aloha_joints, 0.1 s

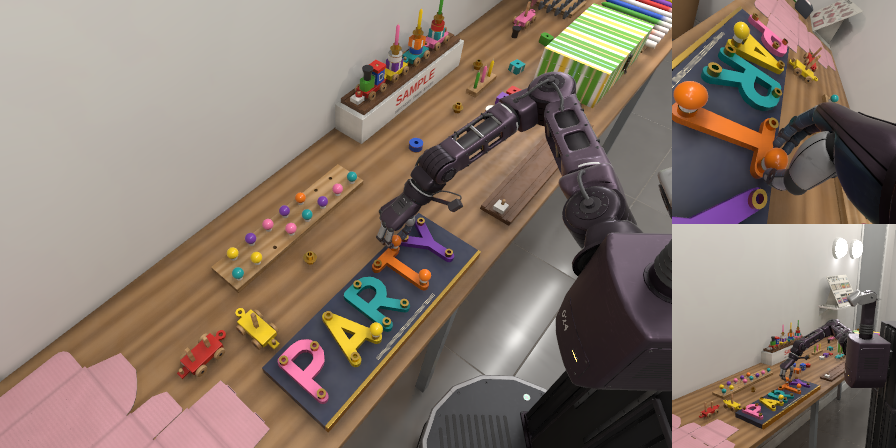R joints 53 94 -73 124 81 -34 -1, 379 -307 75, 1 0 -100, 85 53 0, 24, tips 13 19 104, 20 55 105, 6 56 105, -8 36 47, -18 35 43. Torso joints 645. Base. Camera 486 366 994, 2 -61 -79, -100 -3 -1
[0.918, 1.646, -1.278, 2.163, 1.409, -0.600, -0.015, 0.30, 0.013, 0.019, 0.104, 0.020, 0.055, 0.105, 0.006, 0.056, 0.105, -0.008, 0.036, 0.047, -0.018, 0.035, 0.043, 0.645, 0.000, 0.000, 0.000]

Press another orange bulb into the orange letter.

[0.954, 1.670, -1.225, 2.177, 1.479, -0.668, -0.032, 0.63, 0.013, 0.005, 0.104, 0.020, 0.072, 0.105, 0.006, 0.072, 0.105, -0.008, 0.035, 0.051, -0.017, 0.033, 0.045, 0.645, 0.000, 0.000, 0.000]
